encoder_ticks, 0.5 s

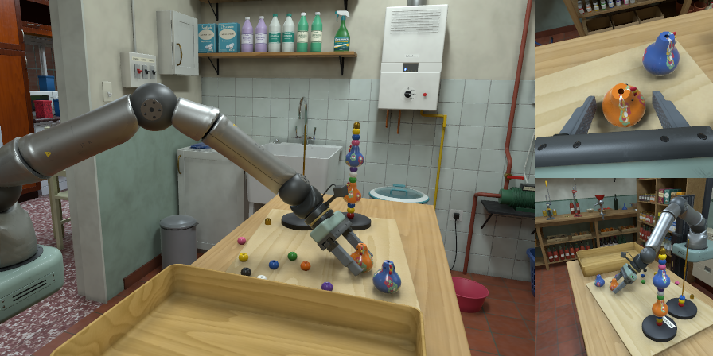R joints 64 58 4 69 -77 32 -82, 317 -744 34, -13 -75 -64, -98 18 0, 77. Torso joints 508. Camera -515 -803 406, 92 32 -22, 33 -94 2
2781,2712,2099,2833,1173,2410,1119,77,508

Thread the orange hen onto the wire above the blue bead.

2784,2703,2104,2835,1182,2415,1106,43,508
